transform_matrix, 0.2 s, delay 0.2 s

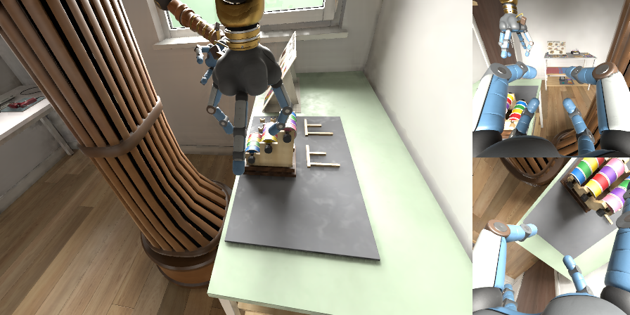R 415 -262 307, 0 3 -100, 100 -6 0, 79, tips 0 -49 179, 146 0 158, 0 50 179, -146 0 158. L 245 105 308, -5 -100 0, -71 4 71, 80, tips 0 50 179, 50 0 179, 0 -50 179, -50 0 179. Base. Camera 470 -690 602, -17 73 -66, 99 13 -11
right matrix: 0.063 0.998 0.000 0.415 0.997 -0.063 0.032 -0.262 0.032 -0.002 -0.999 0.307; gripper: 0.079; thumb: 0.000 -0.049 0.179; index: 0.146 0.000 0.158; middle: 0.000 0.050 0.179; ring: -0.146 0.000 0.158
left matrix: 0.705 -0.707 -0.053 0.245 -0.037 0.037 -0.999 0.105 0.708 0.706 0.000 0.308; gripper: 0.080; thumb: 0.000 0.050 0.179; index: 0.050 0.000 0.179; middle: 0.000 -0.050 0.179; ring: -0.050 0.000 0.179
base: 0.000 0.000 0.000

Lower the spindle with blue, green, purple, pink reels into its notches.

done
